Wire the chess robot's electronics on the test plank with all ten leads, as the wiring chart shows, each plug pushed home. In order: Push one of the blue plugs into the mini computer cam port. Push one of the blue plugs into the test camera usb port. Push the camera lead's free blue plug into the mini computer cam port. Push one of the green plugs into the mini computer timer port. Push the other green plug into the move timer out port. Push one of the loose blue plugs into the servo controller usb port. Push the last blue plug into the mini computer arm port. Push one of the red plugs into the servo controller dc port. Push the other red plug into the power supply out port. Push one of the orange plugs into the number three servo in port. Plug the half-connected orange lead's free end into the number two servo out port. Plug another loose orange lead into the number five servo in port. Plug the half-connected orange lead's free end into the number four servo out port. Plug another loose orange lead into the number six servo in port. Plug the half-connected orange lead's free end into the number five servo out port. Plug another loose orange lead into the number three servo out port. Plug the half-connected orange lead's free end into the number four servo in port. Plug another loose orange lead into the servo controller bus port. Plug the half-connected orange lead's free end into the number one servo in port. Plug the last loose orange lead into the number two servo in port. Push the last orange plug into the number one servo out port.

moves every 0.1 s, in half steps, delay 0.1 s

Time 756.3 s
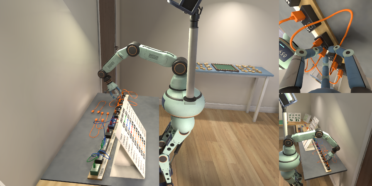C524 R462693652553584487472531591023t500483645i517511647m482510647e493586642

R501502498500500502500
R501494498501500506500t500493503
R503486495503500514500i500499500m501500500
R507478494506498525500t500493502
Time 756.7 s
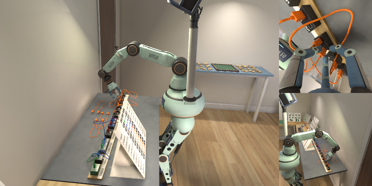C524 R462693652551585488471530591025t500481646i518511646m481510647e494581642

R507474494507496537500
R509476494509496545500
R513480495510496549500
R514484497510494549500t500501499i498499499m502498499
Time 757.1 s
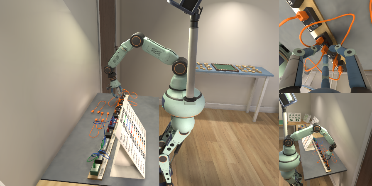C524 R463688651524597494462515591028t500475647i518510647m482511647e504559639

R512490497508496543500t500507497i493497497m507496497
R508494498504498526500t500512495i488494494m512493494
Rt500503499i498499499m502499499
Rt500498502i506503503m494504503
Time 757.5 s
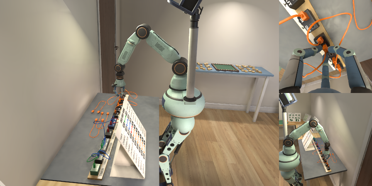C524 R465686651499600499458501591011t500483644i510506643m490506643e510551638

Rm491505504
Rm495503502
Rt500502500i499500500m501499500
Rt500505500i496498500m505497500
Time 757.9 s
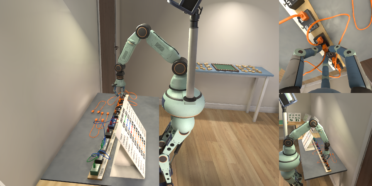C524 R465686651500600499458501591025t500479647i518510647m482510647e510551638

Rt500505500
Rt500505500i496498500m504497500
R500502500t500505500i496497500m504498500
R500504500t500502499i497498499m504498498
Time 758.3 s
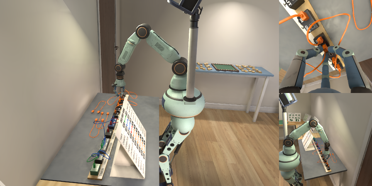C524 R465687651500600499458501591014t500485647i513508647m487507647e509551638

R500506500t500501500i499499500m502499500
R500510500t500502499i497498498m504498498
R500512500t500507497i492496496m508496496
R500512500t500510495i488493493m512493493
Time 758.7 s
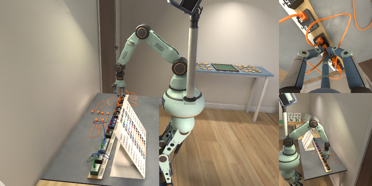C524 R465688651500600499458501591006t500488646i510506646m492505645e509552638

R500514500500498500500i489494494
R500516500i491495495
R500520500
hold
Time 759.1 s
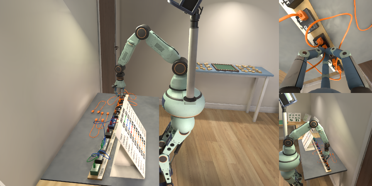C524 R465689651500600499458501591001t500489645i507504644m494504644e508554639

R500512500
R498502500
hold
R498502500
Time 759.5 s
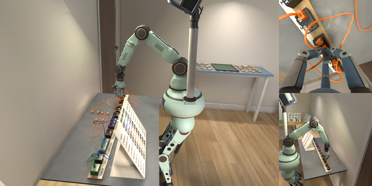C524 R465690651500600499458501591001t500489645i506504644m494504644e508553639

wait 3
R500500500t500507497i493496496m507496496
R500496500502502501500t500500499i500500499m500500499
R500488500t500492501i509505502m491505502
R500478500t500488501i513508502m487507502
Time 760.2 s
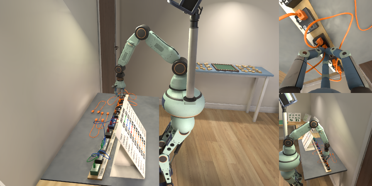C524 R465689651499600500458500591003t500489645i507504644m493504644e509552638

R500468500m488507503
R500462500
R500452500
R500444500
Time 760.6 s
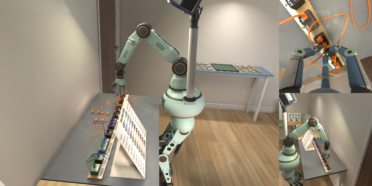C524 R465682651499600500458499591029t500477646i519511646m481511647e513547637

R500448500
R500456500
R502474500
hold
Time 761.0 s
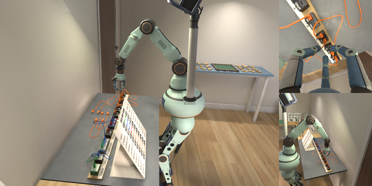C524 R465671651499600500458499591030t500477646i520512646m480512647e518541636

hold
hold
R492478492496494501500t500501500i500499500m502499499
R481462482492484502500m500500499
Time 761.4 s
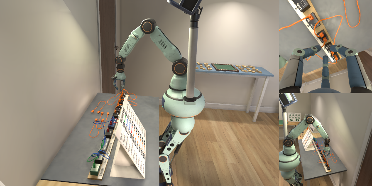C524 R464669650499600499457500590030t500477646i520512646m480511647e519541635

R465486465482466504500
R451526450475448508500
R448542446470440513500
R454538451469442516500
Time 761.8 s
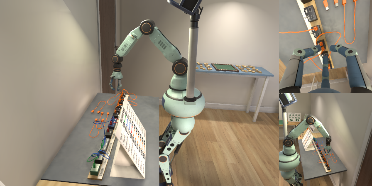C524 R455671640497598482429510570029t500478646i520511646m480511646e514546636

R457534457468442520500
R459534458467444524500
R459536458466446529500
R459536458469446532500
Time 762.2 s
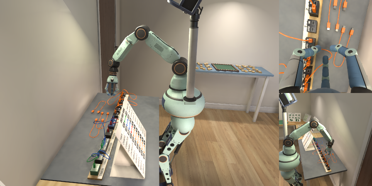C524 R446678630493590458405508531029t500478646i520511646m480512646e505557640

R459536458469448536500
R456540455470450538500
R451548448470452540500
R448554446475458541500
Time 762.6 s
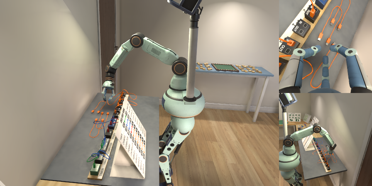C524 R436686619491577437402484494029t500478646i520511646m480511646e497574642

R465562463483472531500
R486560485490486517500
R497538497
R500514500
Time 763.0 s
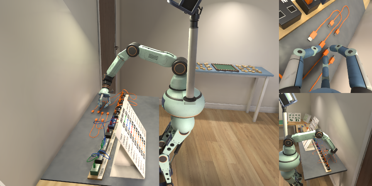C524 R431697614490570429407469482029t500478646i520511646m480511646e492588643

hold
hold
hold
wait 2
R475508491500498500500
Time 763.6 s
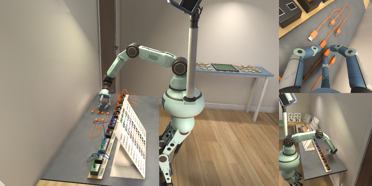C524 R431697614490570429407468483029t500478646i520511646m480511646e492588643

R453516484500496500500
R460524487
R480526494
R493524497
